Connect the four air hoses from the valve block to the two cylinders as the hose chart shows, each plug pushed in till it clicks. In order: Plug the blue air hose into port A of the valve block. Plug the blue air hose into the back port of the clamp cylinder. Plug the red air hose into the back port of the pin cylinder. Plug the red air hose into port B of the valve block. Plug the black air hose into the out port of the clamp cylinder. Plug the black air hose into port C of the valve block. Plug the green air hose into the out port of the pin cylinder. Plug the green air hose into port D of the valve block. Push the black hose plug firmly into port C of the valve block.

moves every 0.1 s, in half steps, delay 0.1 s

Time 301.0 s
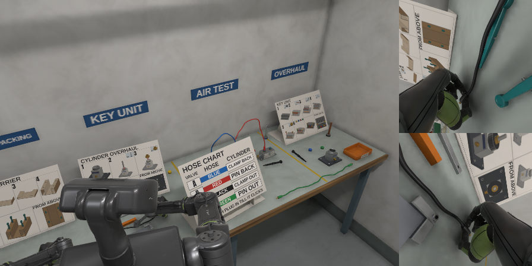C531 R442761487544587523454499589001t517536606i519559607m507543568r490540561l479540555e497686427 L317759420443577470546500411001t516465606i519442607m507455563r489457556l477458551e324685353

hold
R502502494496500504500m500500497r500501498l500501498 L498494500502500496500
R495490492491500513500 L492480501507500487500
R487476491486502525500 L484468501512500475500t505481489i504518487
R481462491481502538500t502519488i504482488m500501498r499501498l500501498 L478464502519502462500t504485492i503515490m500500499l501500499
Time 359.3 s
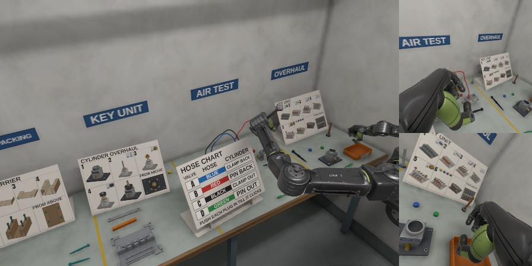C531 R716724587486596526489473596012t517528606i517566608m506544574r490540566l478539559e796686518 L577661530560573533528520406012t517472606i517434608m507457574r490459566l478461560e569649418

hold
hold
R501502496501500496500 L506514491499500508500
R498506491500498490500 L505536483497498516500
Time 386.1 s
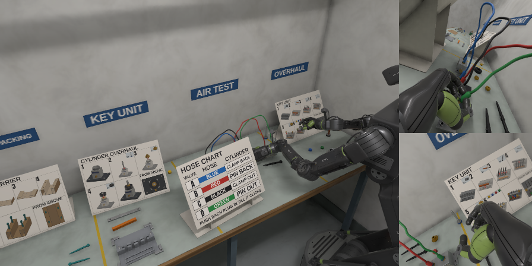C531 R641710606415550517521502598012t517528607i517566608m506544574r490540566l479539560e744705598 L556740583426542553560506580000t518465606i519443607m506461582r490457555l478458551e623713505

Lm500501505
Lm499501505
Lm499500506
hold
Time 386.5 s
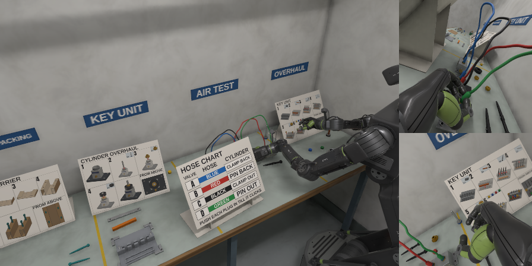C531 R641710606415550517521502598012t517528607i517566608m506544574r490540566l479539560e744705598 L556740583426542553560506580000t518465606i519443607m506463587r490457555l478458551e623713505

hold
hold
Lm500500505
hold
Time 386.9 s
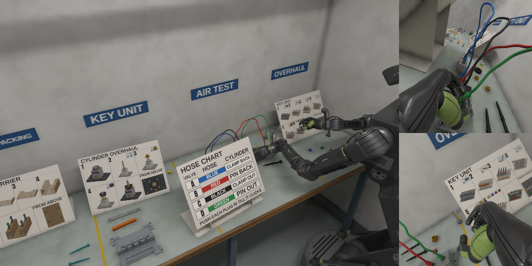C531 R641710606415550517521502598012t517528607i517566608m506544574r490540566l479539560e744705598 L556740583426542553560506580000t519465607i519443607m505463590r490457555l478458551e623713505

Lm501500505
Lm501499506
Lm500499506
Lm499499506
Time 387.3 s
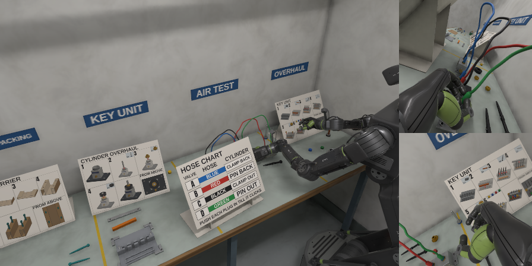C531 R641710606415550517521502598012t517528607i517566608m506544574r490540566l479539560e744705598 L556740583426542553560506580000t519466607i519443607m507463596r490457555l478458551e623713505

hold
hold
hold
hold
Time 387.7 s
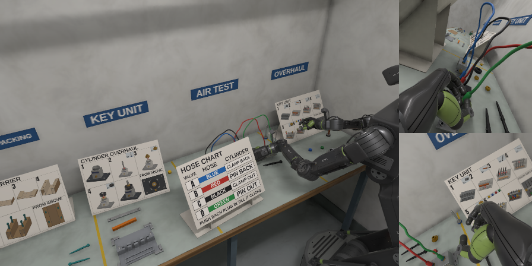C531 R641710606415550517521502598012t517528607i517566608m506544574r490540566l479539560e744705598 L556740583426542553560506580000t519466608i519443607m506464599r490457555l478458551e623713505

hold
hold
Lm500504491
Lm500506489
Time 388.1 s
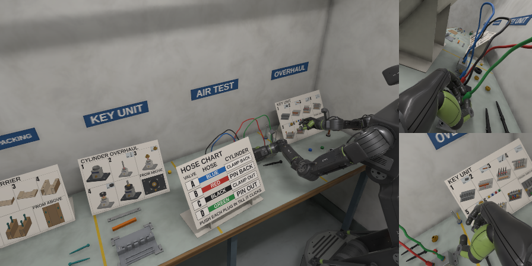C531 R641710606415550517521502598012t517528607i517566608m506544574r490540566l479539560e744705598 L556740583426542553560506580000t519466608i519443606m506464599r490457555l478458551e623713505

hold
hold
hold
hold
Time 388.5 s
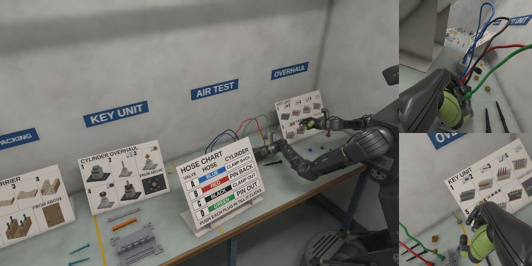C531 R641710606415550517521502598012t517528607i517566608m506544574r490540566l479539560e744705598 L556740583426542553560506580000t519466608i519443606m506469589r490457555l478458551e623713505

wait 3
L502500494498494499500
L502502490498490499500
L498504493498492499500
L495504496
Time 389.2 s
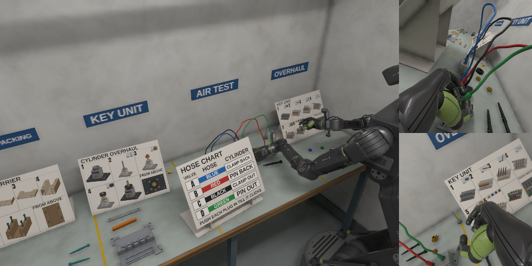C531 R641710606415550517521502598012t517528607i517566608m506544574r490540566l479539560e744705598 L556740582425543549557506582000t519466608i519443606m506470589r490457555l478458551e623712506

L494504498
L494504498
L496504500
L496506499
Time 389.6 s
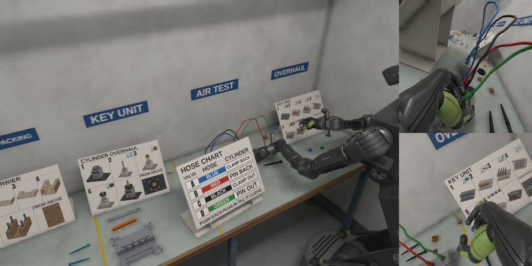C531 R641710606415550517521502598012t517528607i517566608m506544574r490540566l479539560e744705598 L554742581424544548556507583000t519466608i519443606m506470589r490457555l478458551e624712507

L498504499
L499504497
L503506497m500501497
L507508494m500502495
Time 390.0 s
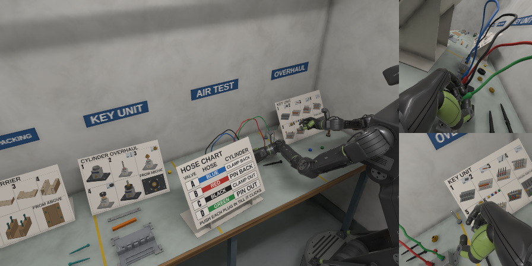C531 R641710606415550517521502598012t517528607i517566608m506544574r490540566l479539560e744705598 L554742581424543548556506583000t519466607i519443606m506470588r490457555l478458551e624712508

L508508495m500502494
L509508493
hold
L504508495
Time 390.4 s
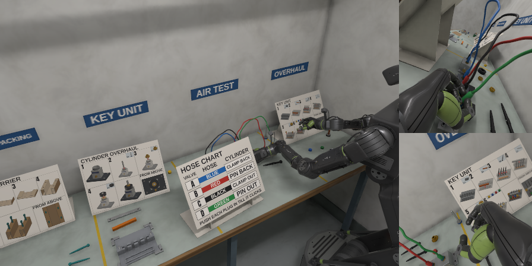C531 R641710606415550517521502598012t517528607i517566608m506544574r490540566l479539560e744705598 L555743581424543548556506583000t521466607i519443606m506472582r490457555l478458551e624712508

hold
hold
hold
hold
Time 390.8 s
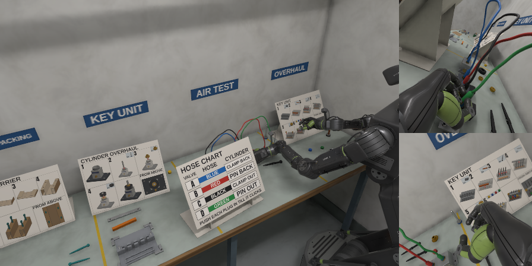C531 R641710606415550517521502598012t517528607i517566608m506544574r490540566l479539560e744705598 L555743581424543548556506583000t521466607i519443606m506472582r490457555l478458551e624712508

hold
hold
hold
L506504496
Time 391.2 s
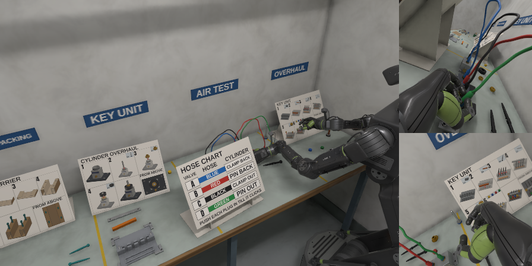C531 R641710606415550517521502598012t517528607i517566608m506544574r490540566l479539560e744705598 L555743581424543548556506583000t521466607i519443606m506472582r490457555l478458551e624712508

L508504495
hold
L507502494
L507504494
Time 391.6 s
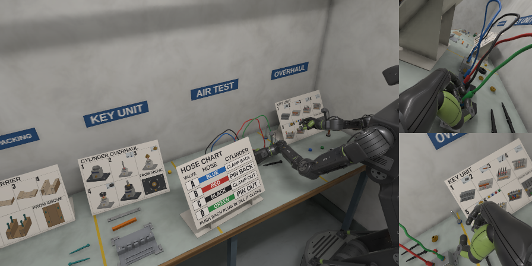C531 R641710606415550517521502598012t517528607i517566608m506544574r490540566l479539560e744705598 L556743581424543548556506583000t521466607i519443606m506472582r490457555l478458551e625713507

hold
L504506495
hold
L503506497
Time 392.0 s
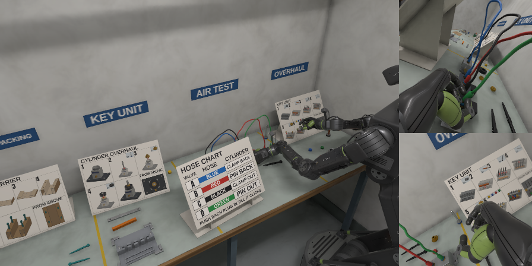C531 R641710606415550517521502598012t517528607i517566608m506544574r490540566l479539560e744705598 L556744581424543548556506583000t520466607i519444606m506472582r490457555l478458551e625713507

hold
hold
hold
L500506496496500494500t498497498i500499502m500490495r500503511l501503509
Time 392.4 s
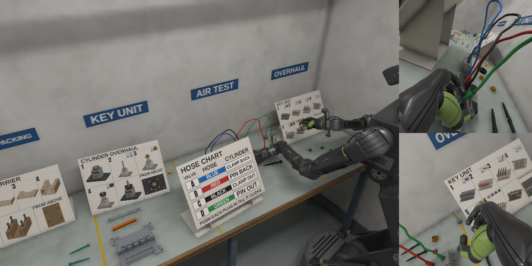C531 R641710606415550517521502598012t517528607i517566608m506544574r490540566l479539560e744705598 L556744581424543548556506583000t520466607i519444605m506472582r490457555l478458551e625713507

L500506496494500489500t498492496i500503500m501486492r500503509l501503507
L500504496491498486500t499486492i502509496m501488492r500501505l500501504
L498502495491498486500t501481489i503516490m500496494r500500497l500499498
L498502495489498485500t502479487i504518488r500500497
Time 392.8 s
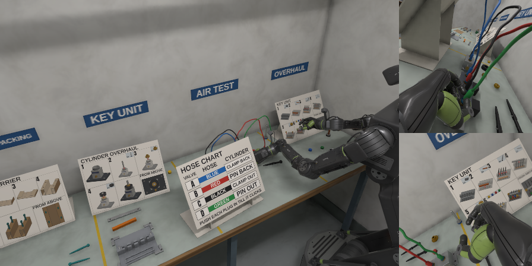C531 R641710606415550517521502598012t517528607i517566608m506544574r490540566l479539560e744705598 L557745581428553545556506583000t519466607i520442607m507458572r490459562l478460556e625712508

L498502495488498487500t502477485i504520486m500500497r500500497l501499498e490486509
L498502495493500491500i504519486m500500497r500500497l500499498
L498504495m500500497l500499498
Lm500500497r500499497l500500498
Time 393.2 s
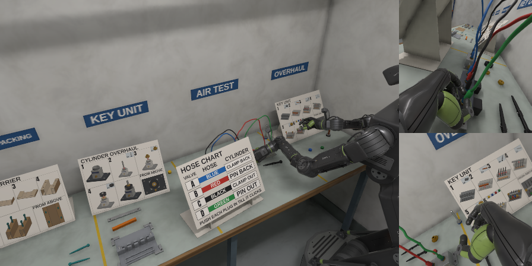C531 R641710606415550517521502598012t517528607i517566608m506544574r490540566l479539560e744705598 L557745580432560543556506582000t519466607i519443607m506459569r490459559l479459554e623711509

Lm500500497l500499498
hold
Lm500499498r499499499
L498506495
L498510495
L498516495t502477485m500498499r500499499l500500499
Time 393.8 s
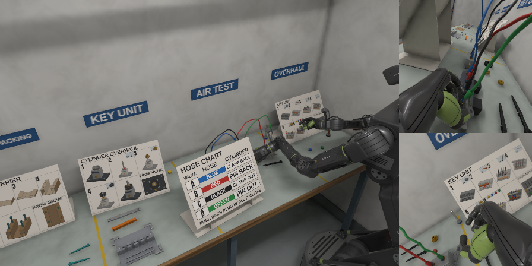C531 R641710606415550517521502598012t517528607i517566608m506544574r490540566l479539560e744705598 L557745580432560543557506582000t519466607i519443607m506458565r490458556l478458551e623711508

L498518495
L498518495
L497518497m500499499
L497520497
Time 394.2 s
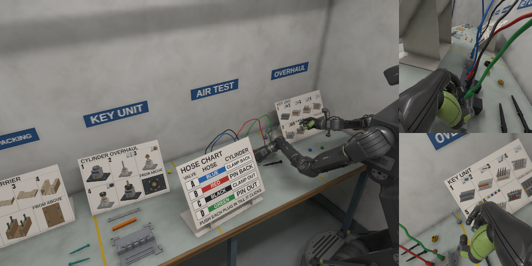C531 R641709606415550517521502598012t517528607i517566608m506544574r490540566l479539560e744705598 L557745580432559543556506582001t520466607i519443606m506456564r490457556l478458551e623711509

hold
Lt501476484i504518489m500499500
hold
L497518497
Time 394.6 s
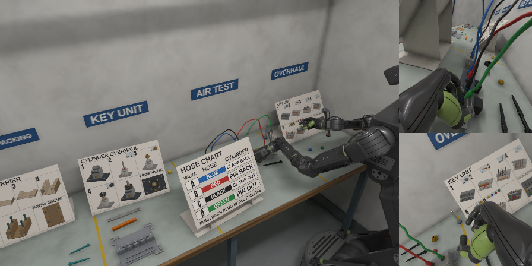C531 R641709606415550517521502598012t517528607i517566608m506544574r490540566l479539560e744705598 L557746580431559543556506582001t521466607i519443605m506455563r490457556l478458551e624711509

hold
L497520497
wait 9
L500520496
L500520494
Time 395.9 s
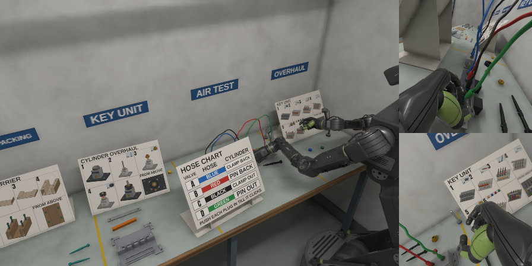C531 R641709606415550517521502598012t517528607i517566608m506544574r490540566l479539560e744705598 L557746580431559543556506582002t521466607i519443605m506455563r490457556l478458551e624711509

L500520494
L500520494
hold
L500518496
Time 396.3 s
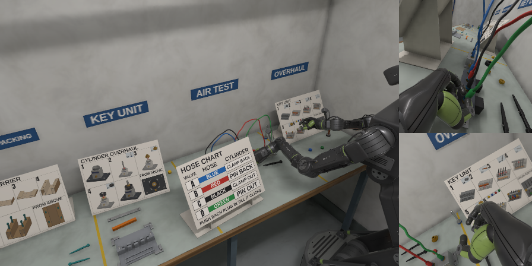C531 R641710606415550517521502598012t517528607i517566608m506544574r490540566l479539560e744705598 L557747580432559543556506582001t521466607i519444605m506455563r490457556l478458551e624711509

Li503517491
L500518496
L500520496
hold
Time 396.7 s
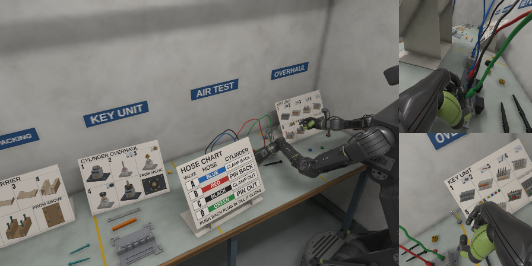C531 R641709606415550517521502598012t517528607i517566608m506544574r490540566l479539560e744705598 L558747580431559543556506582001t522466607i519444605m506455563r490457556l478458551e624711509

L496516499
L491514495t499481487i502512495
L492514493
L492516493t498482489
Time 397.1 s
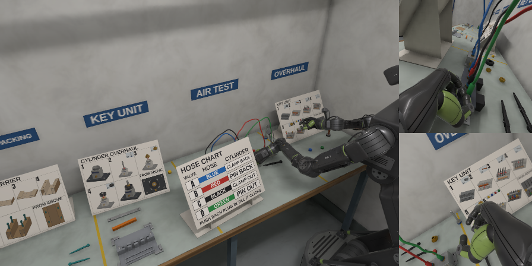C531 R641710606415550517521502598012t517528607i517566608m506544574r490540566l479539560e744705598 L559748581432559543557506582000t523459604i520450603m506455563r490457556l478458551e624711509

L490518492t498483490i502511494
Lt498486493i502509496r500500501l501500501
L490520492t495500501i499498503m500502511r500503510l501503509
Li499499503m500502510r500503509l501503508
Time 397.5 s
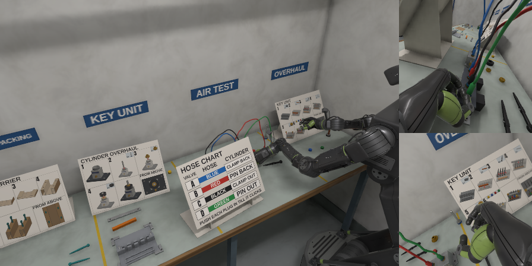C531 R642709606415550517521502598012t517528607i517566608m506544574r490540566l479539560e744705598 L559748581431559543557506582000t523459604i520450603m506456565r490458558l478459553e625711509

L490522492m500501507r500502506l501502505
hold
Lm500499499r500499499
hold
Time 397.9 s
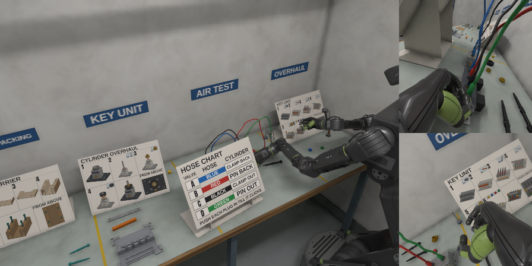C531 R641709606415550517521502598012t517528607i517566608m506544574r490540566l479539560e744705598 L559748580431559543557506582000t523460604i520450603m506457572r490460564l479461558e625711509

hold
L493498497t496500501i499498503
L491494495t496504502i499493504m500500501r500500501
L489488496t495508503i498489504m500500502r500500502l500500502
L491480496t496509502i498487504
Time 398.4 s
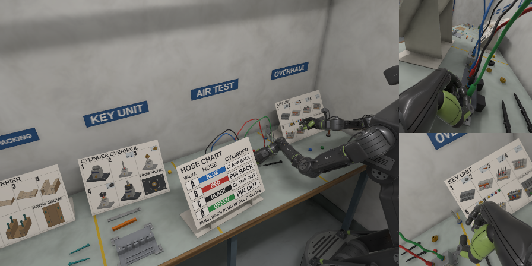C531 R641710606415550517521502598012t517528607i517566608m506544574r490540566l479539560e744705598 L558748580432560542556506582000t521461605i520449604m507456571r490459563l479461558e624712509

L493476497t497508502i498489503m500500502r500500502
L497476497t499504500i499495500
L499484497i500499500
L499490497
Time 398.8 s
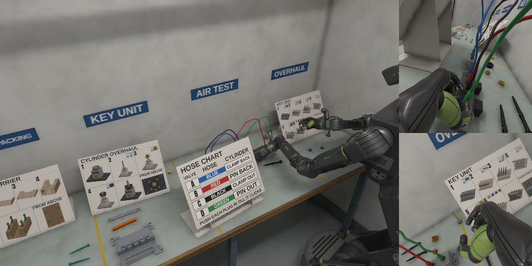C531 R641710606415550517521502598012t517528607i517566608m506544574r490540566l479539560e744705598 L557744580432560542556506582010t517470607i517435608m507456574r490459566l479461560e623711508

hold
Lt501499500
hold
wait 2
L500494504
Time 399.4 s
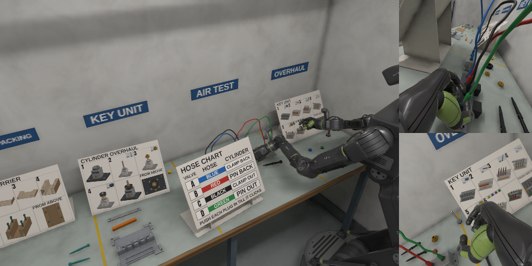C531 R641710606415550517521502598012t517528607i517566608m506544574r490540566l479539560e744705598 L556743580432560542556506582009t518470606i518435608m507456574r490459566l479461560e623711507

L499494508
L500494506
hold
hold
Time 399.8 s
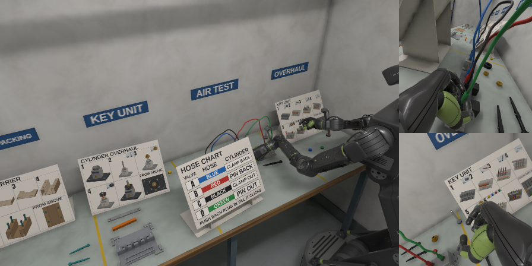C531 R641710606415550517521502598012t517528607i517566608m506544574r490540566l479539560e744705598 L556742581432560542556506582009t518470606i518435608m507456574r490459566l479461560e623710509

hold
hold
Lt500496500i501506500
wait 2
Lt500498500i500503500
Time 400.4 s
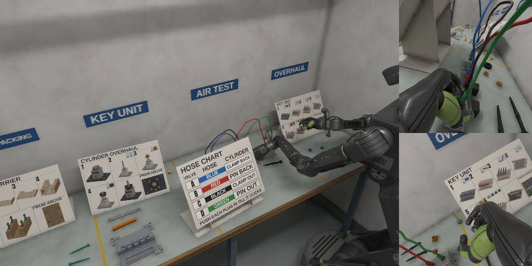C531 R641710606415550517521502598012t517528607i517566608m506544574r490540566l479539560e744705598 L556742581432560542556506582003t518467607i519440608m507456574r490459566l479461560e623710509

Lt500501500i500501499
Lt500495496i501509495m500500499r500500499l500500499
Lt501486491i503516489m500500497r500500497l500500497
Lt502480487i504520486l501500497
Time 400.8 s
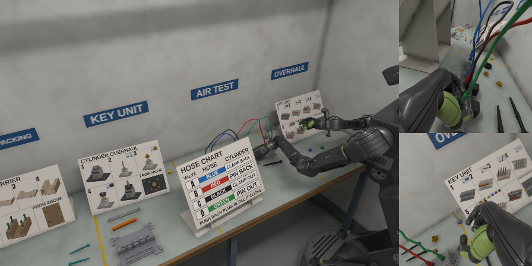C531 R641710606415550517521502598012t517528607i517566608m506544574r490540566l479539560e744705598 L556742581432560542556506582002t518466606i519443607m507456573r490459565l479461559e623710509

Li504519487m500500497r500500497
Lt503478487i504520487m500500497r500500497l501499497
Lt502482489i503517489m500500497
Lt501486492i502514492m500500497r500500497
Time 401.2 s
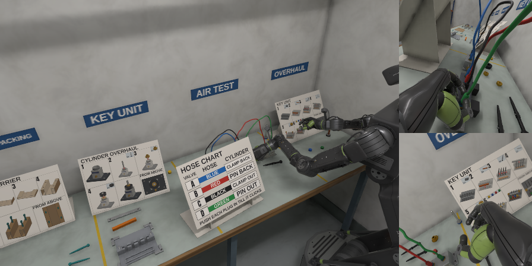C531 R641710606415550517521502598012t517528607i517566608m506544574r490540566l479539560e744705598 L556742581432560542556506582001t518466606i519443608m507456569r490459562l479460555e623710509

Lt501490494i502510494m500500497r500500497l500500498
Lm500500497l500500498
Lt501488493i501512493m500500497r500499497l500500498
Lm500500497l500499498
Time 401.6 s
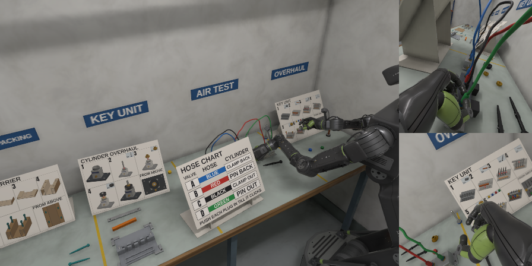C531 R641710606415550517521502598012t517528607i517566608m506544574r490540566l479539560e744705598 L556742581432560542556506582001t518466606i519443608m507456566r490459558l479460553e623710509

Lm500499498
Lr499499499
hold
L503498497
L504498495
L504500495
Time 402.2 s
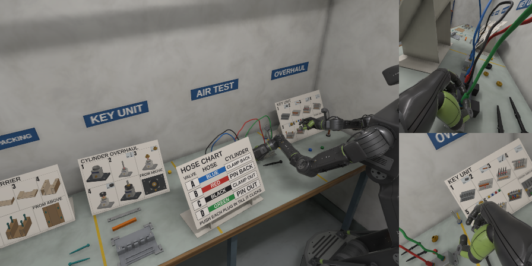C531 R641710606415550517521502598012t517528607i517566608m506544574r490540566l479539560e744705598 L556742581432560542556506582002t518466606i519443608m507455563r490458556l479459551e623710509

L503504497
L503506497t502486492i502513492r500499499l500499500
Lt502484491i503515490
Lt502482489i503517488
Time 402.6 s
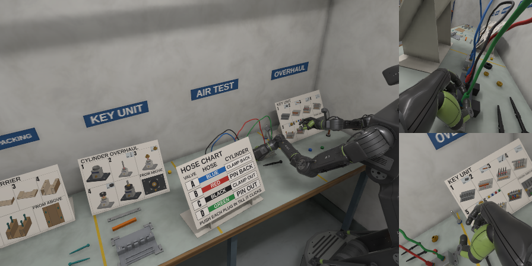C531 R641710606415550517521502598012t517528607i517566608m506544574r490540566l479539560e744705598 L556743581432560542556506582002t519466606i519443608m507455563r490458556l478459551e623711509

L501504498t502480488i503519487
Lt502478486i505521486
hold
hold
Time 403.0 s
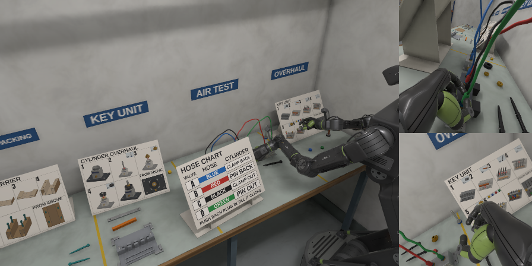C531 R641710606415550517521502598012t517528607i517566608m506544574r490540566l479539560e744705598 L556743581432560542556506582002t519466607i518443608m507455563r490457556l478458551e623711509

Li505521485
L503510499
L503514499
L504516500
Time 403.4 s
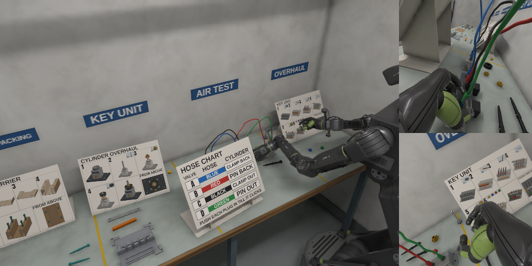C531 R641710606415550517521502598012t517528607i517566608m506544574r490540566l479539560e744705598 L556743580431559542556506582002t520466607i518443608m507455563r490457556l478458551e623711509

L503516499
L503516499
L503516499
L503516499
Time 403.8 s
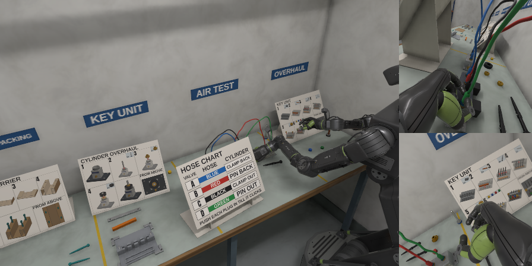C531 R641710606415550517521502598012t517528607i517566608m506544574r490540566l479539560e744705598 L556744580431559542556506582001t522466606i519443608m507455563r490457556l478458551e623711509

L503516499
L503514499
L503514497
L503516497
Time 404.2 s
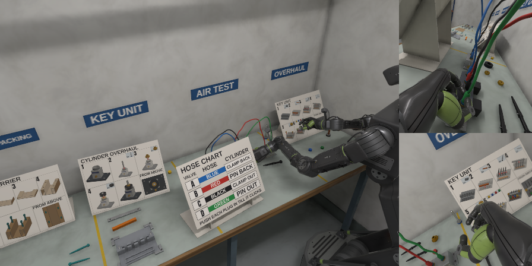C531 R641710606415550517521502598012t517528607i517566608m506544574r490540566l479539560e744705598 L556745580431559542556506582001t522465606i519443607m507455563r490457556l478458551e624711509

hold
L503518497
hold
L501520496
